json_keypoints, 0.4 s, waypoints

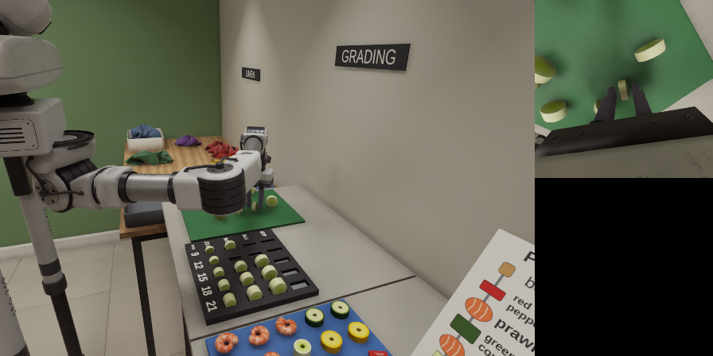R 723 118 38, 0 0 -100, 84 -54 0, 28. Base. Camera 408 -770 492, 35 87 -36, 93 -36 3
{"arm": {"points": [723.4, 118.3, 158.1, 703.2, 130.9, 38.0, 743.5, 104.9, 38.1]}, "base": [0.0, 0.0, 0.000]}

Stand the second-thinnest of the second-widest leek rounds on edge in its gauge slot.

{"arm": {"points": [723.0, 118.2, 155.8, 711.2, 125.6, 35.8, 735.1, 110.1, 35.9]}, "base": [0.0, -0.2, 0.000]}
